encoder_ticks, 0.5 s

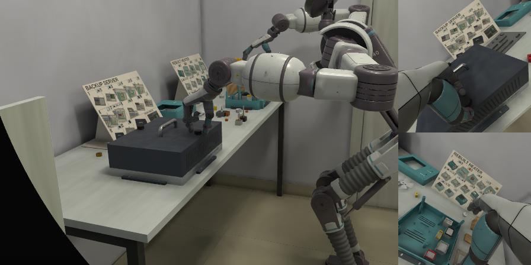R joints 61 105 -23 127 82 -56 38, 581 -464 1014, 0 0 -100, 100 0 0, 119, tips 21 -28 143, 30 144 145, 6 145 145. L joints 137 110 -100 118 89 -54 -2, 522 601 918, 5 -1 -100, -98 18 -5, 22, tips 23 -29 153, 22 -87 155, 9 -55 86. Torso joints 335. Base. Camera -35 1877 1325, 38 -88 -29, -92 -39 -4
2745,3243,1791,3495,2985,1414,2477,119,21,-28,143,30,144,145,6,145,145,3604,3305,909,3394,3060,1430,2020,22,23,-29,153,22,-87,155,9,-55,86,335,0,0,2048

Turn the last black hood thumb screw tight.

2746,3243,1790,3495,2985,1415,2477,119,22,-28,143,30,144,145,6,144,146,3604,3304,921,3394,3065,1419,2021,20,22,-30,153,23,-86,155,9,-54,92,335,0,0,2048
